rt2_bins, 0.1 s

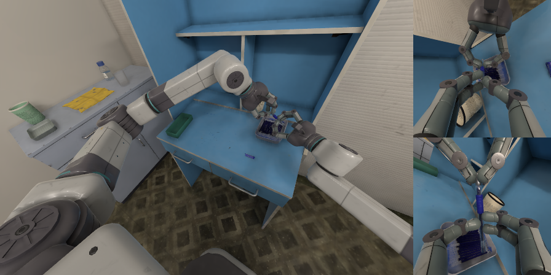R 715 88 121, 57 82 -10, 68 -40 61, 1, tips 0 -11 129, 12 8 130, -12 8 130. L 679 121 177, 48 -41 -78, -73 30 -61, 0, tips 0 8 145, 12 -7 147, -12 -5 146. Camera 225 49 536, 50 45 -74, 52 -84 -15

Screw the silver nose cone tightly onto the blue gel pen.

0 128 128 128 128 128 128 255 128 128 128 128 128 128 128 128 128 128 128 128 129 128 126 254 128 128 128 128 128 128 128 128 128
